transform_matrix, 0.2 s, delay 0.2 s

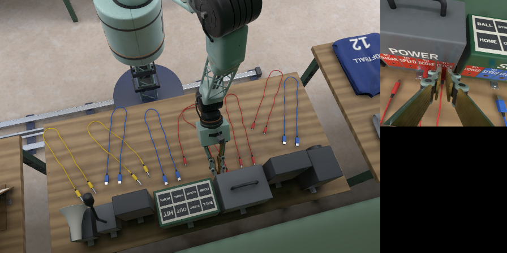R 212 -782 64, 0 -64 -76, -100 0 0, 11. Base. Camera -7 -1044 1302, 12 37 -92, 97 -25 2
matrix: -0.004 -1.000 0.000 0.212 -0.764 0.002 -0.645 -0.782 0.645 -0.003 -0.764 0.064; gripper: 0.011
base: 0.000 0.000 0.000

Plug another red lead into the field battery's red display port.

matrix: -0.004 -1.000 0.000 0.215 -0.767 0.003 -0.641 -0.774 0.641 -0.002 -0.767 0.075; gripper: 0.025
